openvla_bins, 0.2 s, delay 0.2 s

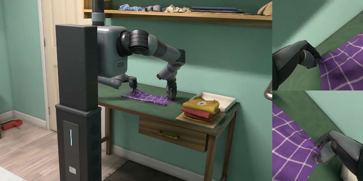R 240 52 1977, -11 99 11, 37 -6 93, 30, tips 17 23 123, 26 70 125, 6 70 124, -15 70 121. L -17 -19 2099, 19 77 61, -50 61 -62, 0, tips 16 -48 120, 24 -56 124, 6 -57 124, -13 -51 121. Base. Camera 637, 3 -96 -29

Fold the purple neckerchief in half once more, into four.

128 128 129 132 128 126 71 128 131 128 128 126 128 128 128 128 129 124 128 128 128 128 128 128 128 0 128 128 128 128 128 128 128 128 128 128 128 128 128 128 128
